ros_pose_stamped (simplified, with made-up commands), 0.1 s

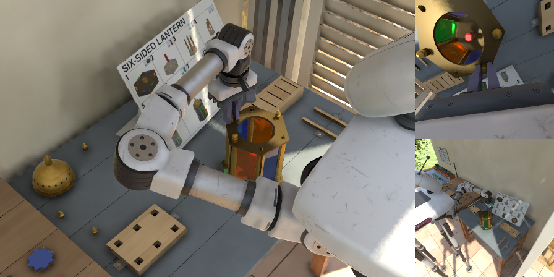R 601 -203 204, 0 0 -100, 29 96 0, 12. Base. Camera 74 600 1123, 41 -56 -72, -80 -60 1
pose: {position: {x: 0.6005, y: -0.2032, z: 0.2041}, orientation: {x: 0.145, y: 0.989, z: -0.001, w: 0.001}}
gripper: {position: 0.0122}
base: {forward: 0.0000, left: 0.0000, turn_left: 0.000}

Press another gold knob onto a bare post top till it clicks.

pose: {position: {x: 0.6004, y: -0.2031, z: 0.2014}, orientation: {x: 0.145, y: 0.989, z: -0.001, w: 0.001}}
gripper: {position: 0.0322}
